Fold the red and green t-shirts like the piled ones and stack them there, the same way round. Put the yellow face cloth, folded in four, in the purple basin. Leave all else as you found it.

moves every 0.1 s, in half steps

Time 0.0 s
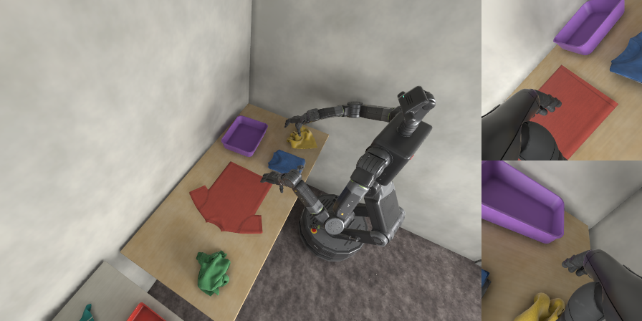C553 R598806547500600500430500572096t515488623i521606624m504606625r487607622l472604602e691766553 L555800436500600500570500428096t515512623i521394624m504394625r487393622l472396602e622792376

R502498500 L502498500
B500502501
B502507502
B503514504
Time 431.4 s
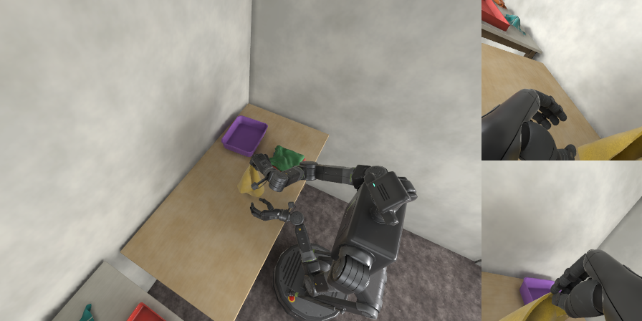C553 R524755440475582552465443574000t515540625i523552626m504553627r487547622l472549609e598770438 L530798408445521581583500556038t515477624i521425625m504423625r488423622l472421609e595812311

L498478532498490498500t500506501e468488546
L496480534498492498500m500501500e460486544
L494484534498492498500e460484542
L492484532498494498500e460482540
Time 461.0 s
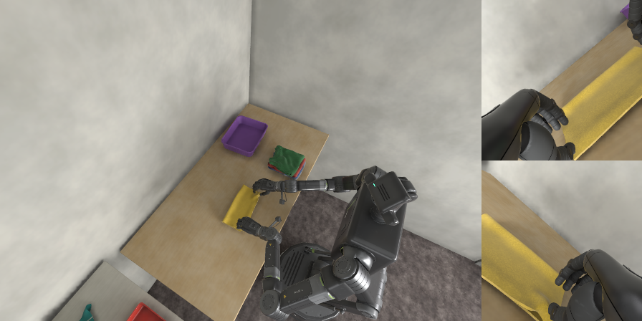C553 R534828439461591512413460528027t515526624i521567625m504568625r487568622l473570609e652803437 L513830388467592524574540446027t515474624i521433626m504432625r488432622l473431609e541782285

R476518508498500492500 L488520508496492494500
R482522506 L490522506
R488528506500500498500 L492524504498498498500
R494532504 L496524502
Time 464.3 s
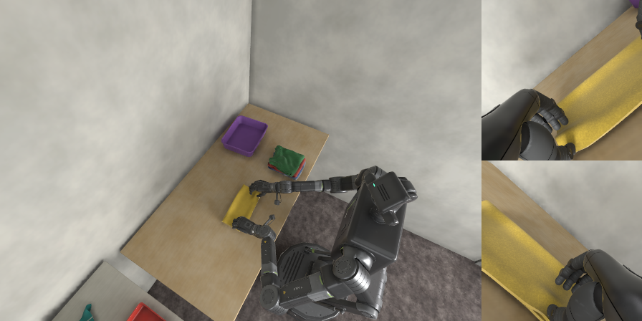C553 R531835441465593511412463528035t515521625i521570625m504570625r487571622l473573609e648803436 L508835391469593521577537448029t515475624i521431626m504431625r488431622l473429609e541784290

R506460502500500498500t498484499 L502452500500504500500l500497500
R508454502500496498500t499492499 L506456500496512498500t500501500
R512456506500490498500t501503500 L510464504494520494500
R520456512500488496500t501507500 L516468510492526492500
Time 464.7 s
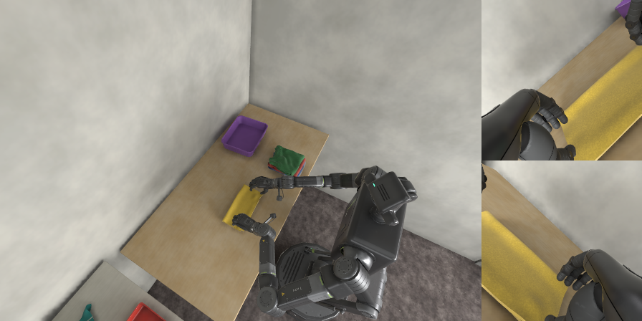C553 R533826442466593510410464524050t514512624i521576625m504576625r487577622l473579609e648801441 L509826392474594521572533439032t514477624i521430626m504429625r488429622l473427609e538779288

R524456516498488496500t501507500 L522468514492530492500
R528456520498488496500 L528470518492528492500e474458502
R532454522500488496500 L530472520492528492500
R534454522500488496500 L532472522492526494500
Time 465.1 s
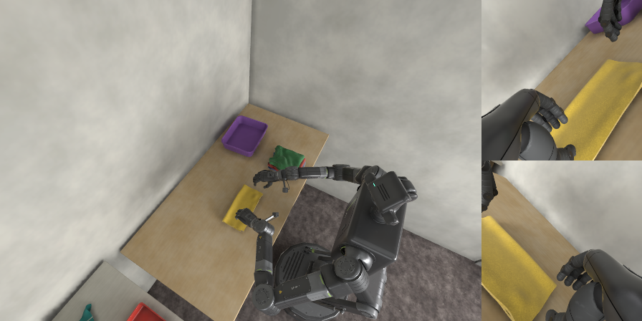C553 R539817446468594507407467516045t515517624i521576625m504576625r487577622l473579609e653794451 L515821396483597519559525423032t514477624i521430626m504429625r488429622l473427609e533770289

R534458522498488496500 L532478522492526494500
R534458524498488498500 L534482524492526492500
R534458522500488496500 L532486526492528492500
R530462520500488496500 L532492526492530494500
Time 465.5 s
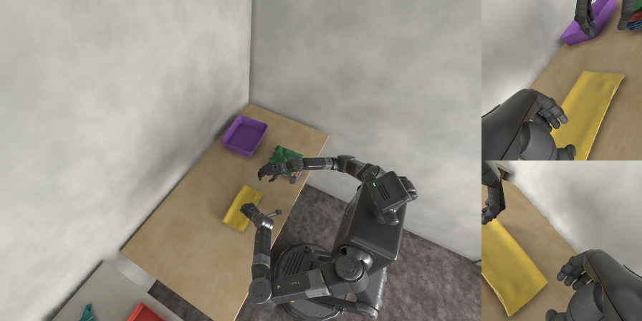C553 R546808451470595503405470508045t515517624i521576625m504576625r487577622l473579609e659785460 L523818401491598516543518411032t515477624i521430626m504429625r488429622l473427609e529765293

R530464520500488496500 L532494526494532496500
R532466520500488494500 L536498530492532498500
R532468518500488494500 L538498532492532500500
R532468518500488496500 L540496536492532500500e486470548
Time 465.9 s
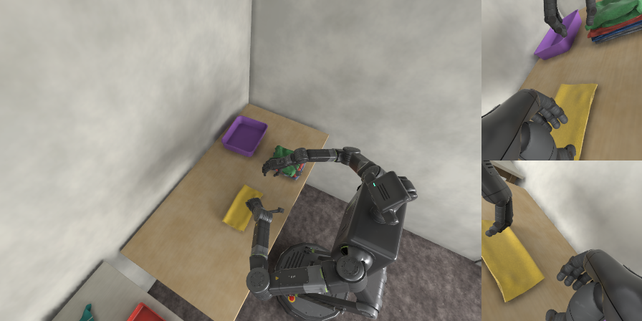C553 R553802455473596501404473500045t515517624i521576625m504576625r487577622l473579609e664776467 L530818408496599511521512403032t515477624i521430626m504429625r488429622l473427609e526760300

R532470518498488496500 L540496536492532498500
R532470518498488494500 L538498536492532498500
R530470516500488496500 L536496536492532500500
R528474514500488496500 L536498534492532500500
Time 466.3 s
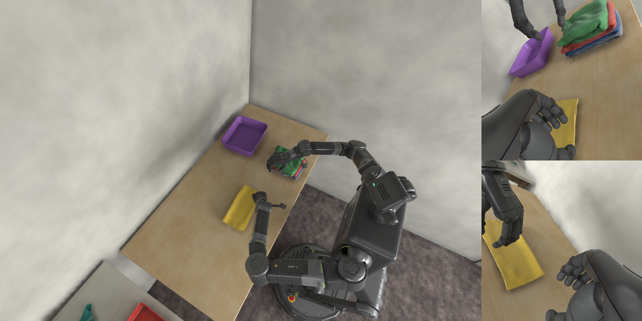C553 R559796459476597498403476491045t515517624i521576625m504576625r487577622l473579609e670768471 L539817416498600505497505400032t515477624i521430626m504429625r488429622l473427609e525754312

R524478512500488494500 L532498530492532498500
R520482510500488494500 L526498526492532498500
R520484510502488496500 L524498528494530500500
R524484512502488496500 L530502534494528500500
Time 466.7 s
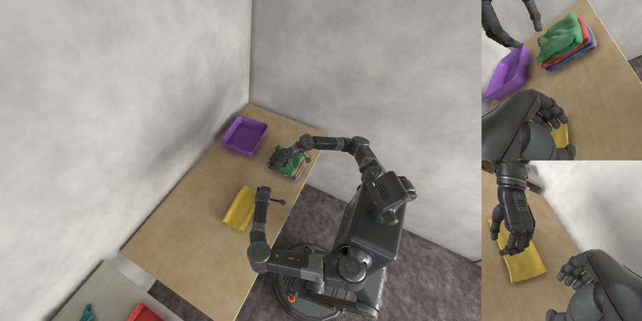C553 R564793462480598497404480482045t515517624i521576625m504576625r487577622l473579609e673763473 L545818422500600500474500403032t515477624i521430626m504429625r488429622l473427609e526752323

R524484514500488494500 L530510536494526502500e520504560
R520486514500488494500 L526518534494528504500e524508558
R514488510502490496500 L518516522494524502500e520510544
L510508508
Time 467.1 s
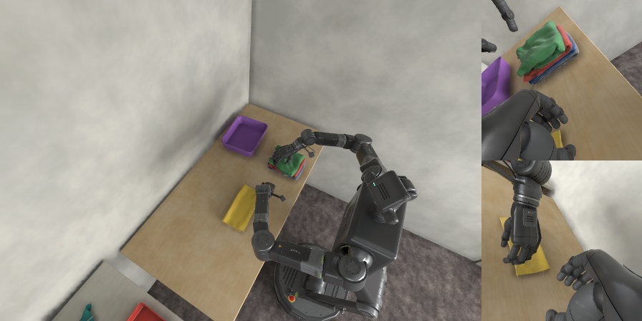C553 R568791465484599496405483475045t515517624i521576625m504576625r487577622l473579609e675760474 L550821428498600495457494410032t515477624i521430626m504429625r488429622l473427609e531753334

hold
hold
hold
hold
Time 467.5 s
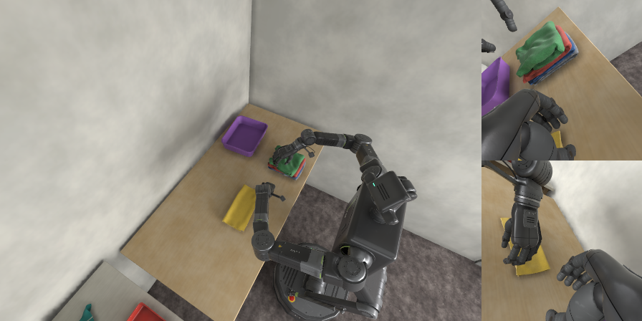C553 R568790465484599496405483475045t515517624i521576625m504576625r487577622l473579609e674760474 L550821428498600495457495410032t515477624i521430626m504429625r488429622l473427609e531754335

R502498498
R502498496
R502498494
hold
